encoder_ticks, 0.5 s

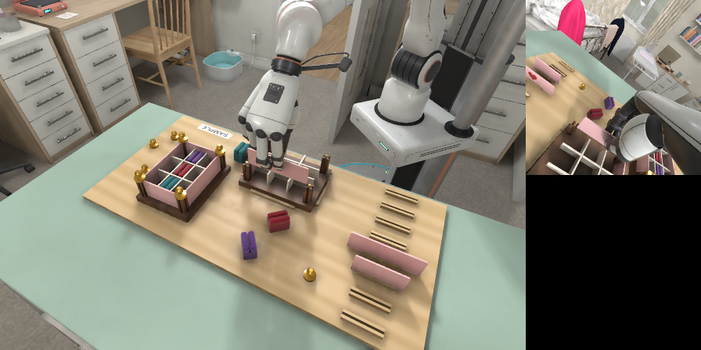R joints -15 12 100 12 46 -55, 626 229 136, -3 -3 -100, 74 68 -5, 0, tips 21 56 176, 33 76 178, 9 76 178, -14 62 80, -31 57 75. Torso joints 393. Camera 853 740 632, -25 -67 -70, -94 35 1
1878,2184,3187,2190,2566,1427,0,21,56,176,33,76,178,9,76,178,-14,62,80,-31,57,75,393

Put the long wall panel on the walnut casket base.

1881,2180,3210,2227,2534,1405,0,21,69,172,32,70,176,8,69,175,-14,62,79,-30,57,76,393
